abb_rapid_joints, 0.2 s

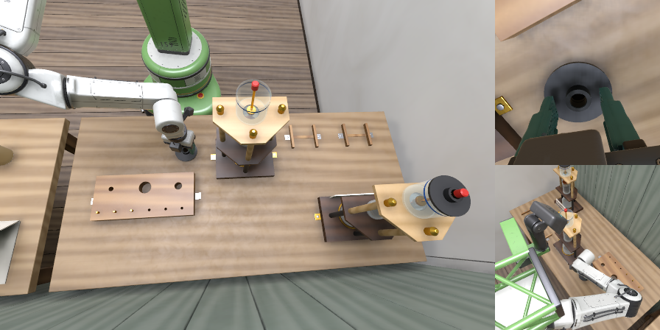R joints 21 70 -126 115 54 -69 115, 659 221 758, 0 0 -100, -13 -99 0, 50. Torso joints 468. Base. Camera 964 424 1541, -31 4 -95, -7 100 7
MoveAbsJ [20.8,69.9,-126.2,115.0,54.3,-69.1,115.2], vmax, fine, tool0;
g_MoveTo 49.7;
Set_torso [467.8];
Set_base [0.0,0.0,0.0];

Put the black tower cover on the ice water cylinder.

MoveAbsJ [21.0,68.5,-127.1,113.6,52.7,-68.0,114.8], vmax, fine, tool0;
g_MoveTo 11.5;
